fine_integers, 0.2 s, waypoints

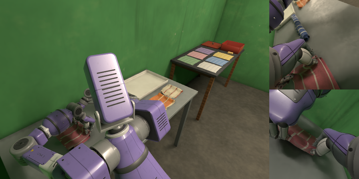R 562 -45 879, -1 25 -97, 0 97 25, 0, tips 15 36 124, 21 50 125, 4 48 125, -13 47 122. L 431 -54 877, -1 26 -97, 0 97 26, 0, tips 15 -38 125, 22 -53 126, 3 -51 126, -12 -48 123. Base. Camera -235 310 1702, 52 -65 -56, -76 -65 5
56248,-4526,87862,22,-31083,-3995,0,1455,3573,12446,2114,4965,12545,356,4805,12549,-1258,4698,12184,43097,-5367,87737,-26,-31069,-4126,0,1458,-3819,12521,2166,-5304,12614,317,-5121,12619,-1244,-4818,12255,0,0,0

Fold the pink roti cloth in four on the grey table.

56213,-5375,87062,22,-31084,-3975,0,1943,6992,10833,1877,2946,11561,491,3875,11999,-1255,4744,12180,43140,-6151,86936,-2,-31109,-4100,0,1943,-7462,10746,1949,-3193,11581,484,-3963,11985,-1217,-4682,12194,5,0,0
